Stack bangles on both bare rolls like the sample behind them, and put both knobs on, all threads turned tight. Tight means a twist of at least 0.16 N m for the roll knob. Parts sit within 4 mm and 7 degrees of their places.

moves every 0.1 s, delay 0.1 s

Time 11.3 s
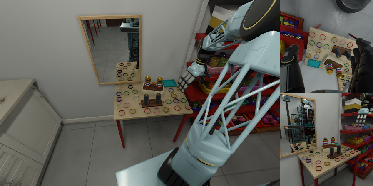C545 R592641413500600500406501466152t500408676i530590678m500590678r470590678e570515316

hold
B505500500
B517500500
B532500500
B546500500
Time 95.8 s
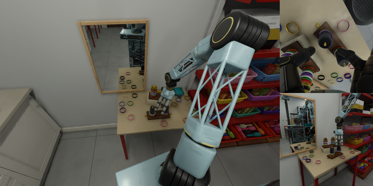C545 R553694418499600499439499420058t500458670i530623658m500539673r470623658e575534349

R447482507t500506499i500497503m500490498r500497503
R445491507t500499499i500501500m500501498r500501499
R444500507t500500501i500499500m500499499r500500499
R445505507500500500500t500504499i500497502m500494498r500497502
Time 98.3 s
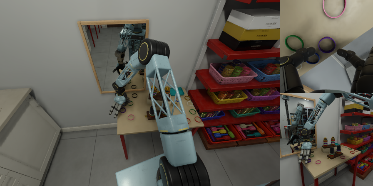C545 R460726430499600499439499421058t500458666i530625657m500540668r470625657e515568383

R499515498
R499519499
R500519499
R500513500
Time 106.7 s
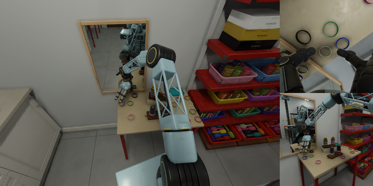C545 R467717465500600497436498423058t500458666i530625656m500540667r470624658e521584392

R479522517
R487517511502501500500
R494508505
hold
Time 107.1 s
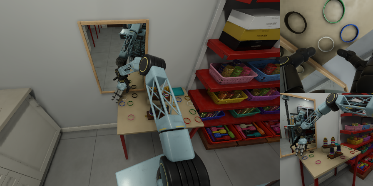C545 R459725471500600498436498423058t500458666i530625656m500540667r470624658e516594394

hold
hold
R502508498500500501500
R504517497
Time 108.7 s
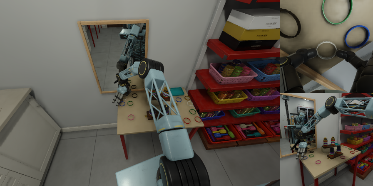C545 R459735471499600499436499423049t500463659i530625656m500536662r470623659e515600396

Rt500501502i500494505m500494498r500499501
R501500500t500503499m500495497r500500499
R500499500t500503498i500498501
R500497500i500498502r500499500
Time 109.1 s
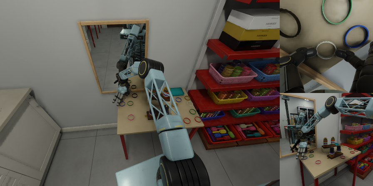C545 R459735471499600499436498423048t500462662i530619662m500534662r470620661e515599396

R500495500t500503498i500498502r500497503
R500493500i500497502m500496498r500497503
R504489497t500504498i500499500m500495498r500496504
R510485492i500499501m500494497
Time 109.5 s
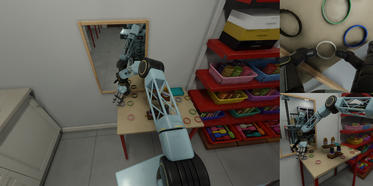C545 R459733471499600499436498423048t500463661i530616664m500534661r470617663e516597395

R520482485t500505498i500497502m500493497
R528479478m500492497r500501499
R534477472t500506497m500491497r500501499
R538476469t500507497i500497502
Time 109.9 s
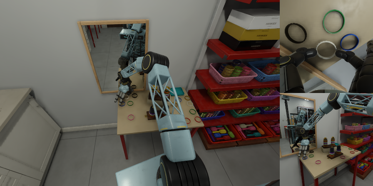C545 R468725463499600500436499423048t500463660i530613666m500534661r470615665e524582391

R540476468i500497502m500490496r500501499
R540476468
R540476468t500509497i500496502m500488496r500502499
R540477467
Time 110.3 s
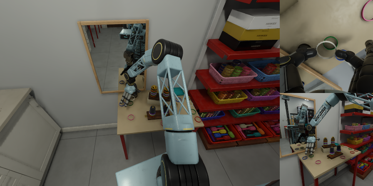C545 R485715450499600500436499423048t500463660i530610668m500534661r470613667e536564383

R540477467t500510496i500497502m500486495r500501499
R540477468i500497502
R540476468t500511495i500497502m500485494r500497502
R540477468i500497502m500484494r500496503
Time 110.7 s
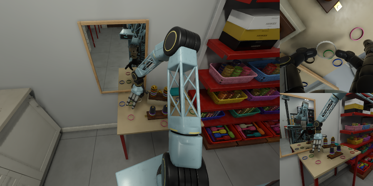C545 R499707438499600500436499423048t500463660i530607670m500534661r470614666e544553375

R540477468t500512495i500497502m500483494r500495503
R540477468
R539480468t500513494i500497502m500482493r500497502
R538485470i500497502m500481492r500495503
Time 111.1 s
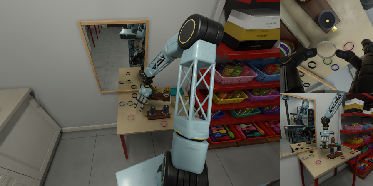C545 R516698425499600500436499423048t500463660i530603672m500534661r470608670e554540363

R531495476
R519508485t500514494i500497501m500479492
R508514493t500515493m500478491r500496502
Ri500497501r500496502
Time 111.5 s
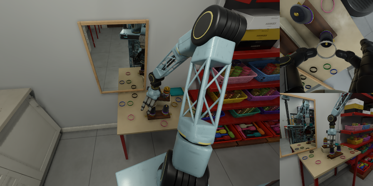C545 R528695415499600500436499423048t500463660i530600674m500534661r470604672e561534355

R501502500i500497501r500496502
Rr500496502
hold
R499502501i500498501r500497501
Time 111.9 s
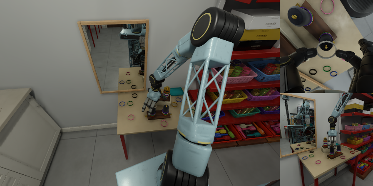C545 R529698414499600499436499423048t500463660i530596675m500534661r470599675e561535356

R499506501
R499512501r500497501
R500517500
R500522499
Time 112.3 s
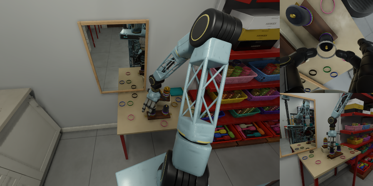C545 R529700414499600499436499423048t500463660i530595676m500534661r470596676e561537358

R501527499
R500528500
R500526500
R500520500t500508497m500488497
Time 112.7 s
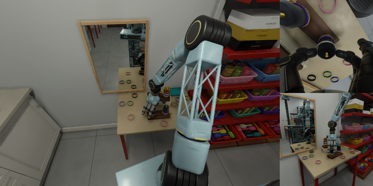C545 R529711414499600499436498423048t500463660i530594676m500534661r470595676e559543365

R500515500t500499500m500499500
R500510500t500499501m500500501
Rm500501502
Rt500499502m500501503
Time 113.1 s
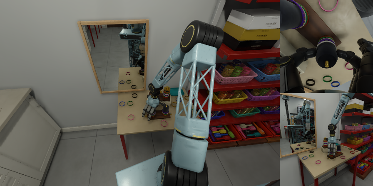C545 R529718414499600499436498423048t500463660i530594676m500535662r470595676e557547369

Rt500499502m500502503
Rt500495508i500502499m500505508r500502499
Rt500493508i500515492m500506509r500515492
Rt500495505i500520489m500506508r500520489
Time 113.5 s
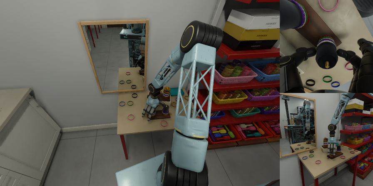C545 R529718414499600499436499423060t500458667i530598675m500541670r470599674e557548369

Rt500497502i500520488m500501502r500520488
R500493500t500501500i500516489m500499499r500515489
R500481500i500511491m500498498r500510492
R501466499i500507494
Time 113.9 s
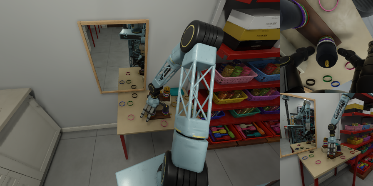C545 R529716414499600499436499424063t500456670i530619662m500542672r470619662e557547368

R502455498t500500499r500505496
R508450496t500502496i500502498m500499498
R517450491t500503499i500500501m500495499r500501499
R529456488t500500498i500501499m500499498r500502498
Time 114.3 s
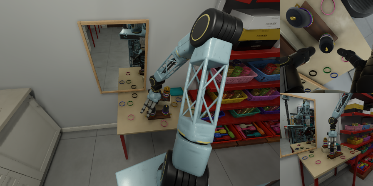C545 R531698413499600499436499423060t500458668i530624657m500541670r470623659e561536357

R541465488t500501501i500499500m500497500r500501499
R550476492499503501500t500505500i500496503m500491498r500499501
R555486497499509501500t500501500i500502498m500500499r500502498
R557494503499516500500t500503499i500503497m500496498r500501499
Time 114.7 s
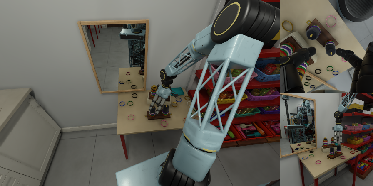C545 R551684409499600499432499427050t500461667i530618663m500534669r470622660e572526339

R557500509500522500500t500497498i500507494m500505499r500503497
R556504513500525500500m500504499r500504496
R555507516500525500500i500504497
R553510520499525499500i500504497
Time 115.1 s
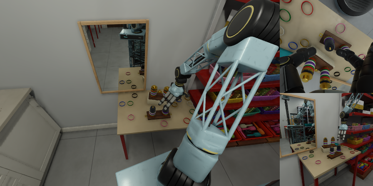C545 R571685413498600499414498450055t500460665i530622659m500538668r470622660e578528338

R551513523500525499500i500502498
R549515525500525499500
R548517526500525499500
R546519528500525499500i500502498
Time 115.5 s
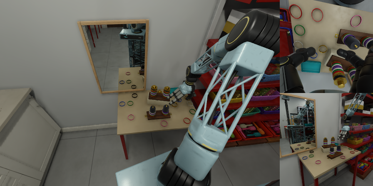C545 R592690422498600499401497484058t500458665i530623659m500539668r470622660e585535344

R544522529501525499500i500503497
R542524530501525499500
R540527530500525499500
R537530530500525499500
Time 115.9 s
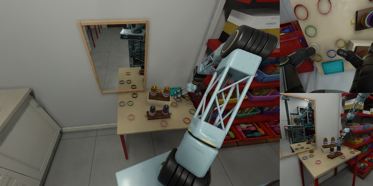C545 R610699434497600500402497520058t500458665i530622659m500539668r470622660e592547354

R534534529501525498500
R530538527501524498500
R524541523501522499500
R516540516501517499500
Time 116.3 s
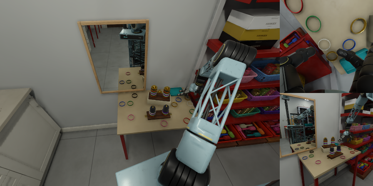C545 R624713446498600500415498553058t500458665i530622659m500539668r470622660e596564366

R508534509501510499500
R503522504501505499500
R500510502
hold
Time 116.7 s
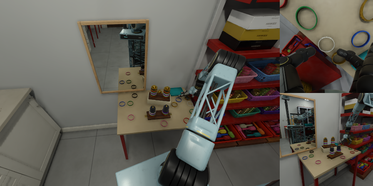C545 R628726449498600500424498565058t500458665i530622659m500539668r470622660e597577373

hold
R499500500
hold
R500501500
R500508500
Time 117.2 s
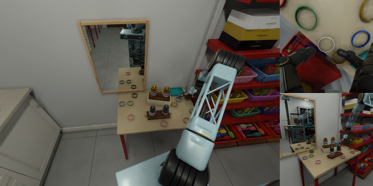C545 R628726450499600501424498564058t500458665i530622659m500539668r470622660e597577373

R499517500
R499521500
R499519500
R500514499
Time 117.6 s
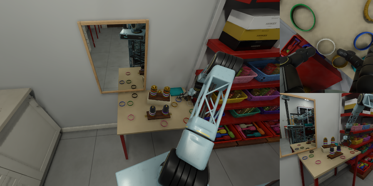C545 R628731450498600501423498564058t500458665i530622659m500539668r470622660e598581374

R500509500
hold
hold
R500504500t500503496i500502498m500497495r500503497
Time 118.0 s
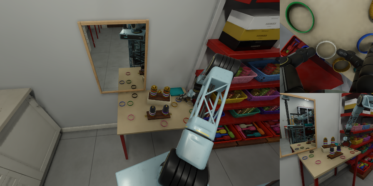C545 R628735450499600501424499564057t500459664i530622659m500539668r470622660e598583376

Rt500505494m500493493
Rt500505494m500495494
Rt500503498m500500501
Rt500501504i500502498m500496501r500502498
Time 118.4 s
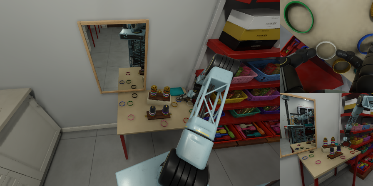C545 R628736450499600501423499564050t500462660i530621660m500535662r470621660e598584376

Ri500501499r500501499
R500500500t500501503i500500499m500494498
R500500500t500502500i500500499m500495497r500501499
R500499500i500501499r500501499
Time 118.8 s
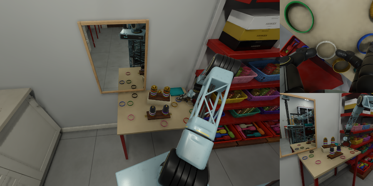C545 R628735450499600501423498564049t500462662i530618663m500534662r470619662e598583376

R500497500t500503498m500496497
R500495500
R500493500
R499488498t500505496i500503497m500494498r500502498
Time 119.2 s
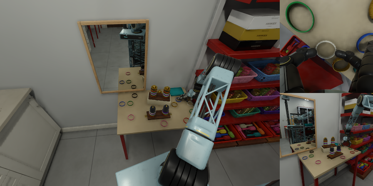C545 R628734450499600501423498564047t500463661i530616664m500533661r470617664e598582375

R497480495i500502498m500493498
R492472489i500502498r500502499
R486467480t500506497i500503498m500491497
R479466472
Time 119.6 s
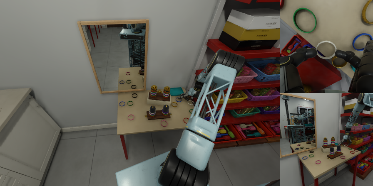C545 R626725446499600501423498564048t500463659i530614666m500534661r470616664e596571370

R474467467t500507497i500503498m500489496r500499500
R471469465i500501499m500488496r500496503
R468471465t500508496r500495504
R465474465i500499500m500487495r500493505
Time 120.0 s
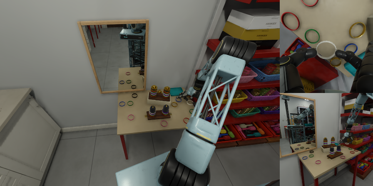C545 R617713435499600502423498564048t500463659i530616664m500534661r470616664e591557364

R462476467t500509496i500497502m500486495r500496503
R460477469i500495504m500485494
R458478472t500510496i500493505m500484494r500498501
R455480475i500496503m500483494
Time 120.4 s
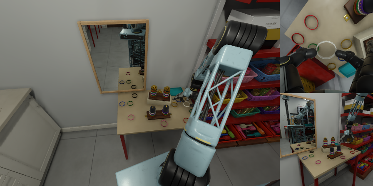C545 R599702419499600502423498564048t500463659i530613667m500534661r470611668e578539353

R452483479t500511495i500499500m500482493r500498501
R449486486i500499500r500496502
R446489493t500512495i500498501m500481492r500495503
R448493502i500495503m500480492r500495503
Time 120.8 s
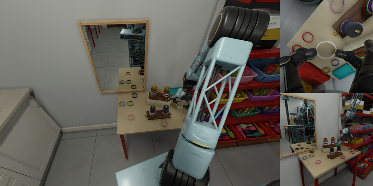C545 R582696412499600502423498564048t500463659i530609669m500534661r470608670e569532348

R452499509t500513494i500494504m500479491r500495503
R462505513
R474511513t500514494i500496502m500478490r500497502
R486511509
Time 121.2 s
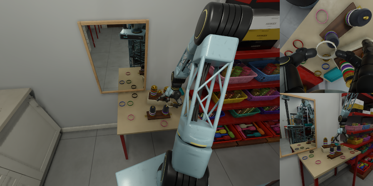C545 R562695415499600501423499564048t500463659i530604672m500534661r470602673e558530351

R495506504t500515494i500498501m500476490r500497501
Ri500496502r500499500
Rr500498500
Rt500515493r500497501
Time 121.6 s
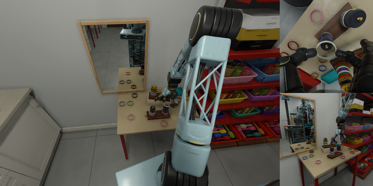C545 R559698417499600501423498564048t500463659i530599674m500534661r470599675e557533354

R500502500i500497501r500496502
R499506501
R499512501
R499517501
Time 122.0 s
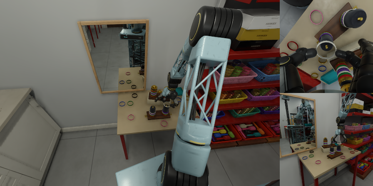C545 R558699417498600501423498564048t500463659i530596676m500534661r470595676e557533355

R500522500
R500526499
R500527499
R500525499
